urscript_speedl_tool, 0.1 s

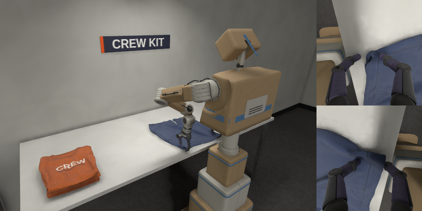R 463 809 1383, -8 99 12, 55 14 -83, 41, tips 0 -29 146, 0 28 147. L 187 810 1205, -8 99 12, -54 -14 83, 45, tips 0 33 146, 0 -29 147. Base. Camera 1633, 0 37 93, 100 -1 0

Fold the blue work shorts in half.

speedl(in_tool([0.000, 0.000, 0.000, 0.00, 0.00, 0.00]), a=5) # right
rq_move(175) # right
set_thumb([0.000, 0.000, 0.000]) # right
set_index([0.000, 0.000, 0.000]) # right
speedl(in_tool([0.002, 0.001, -0.003, 0.00, 0.00, 0.00]), a=5) # left
rq_move(174) # left
set_thumb([0.000, 0.000, 0.000]) # left
set_index([0.000, 0.000, 0.000]) # left
set_base([0.000, 0.000, 0.00])
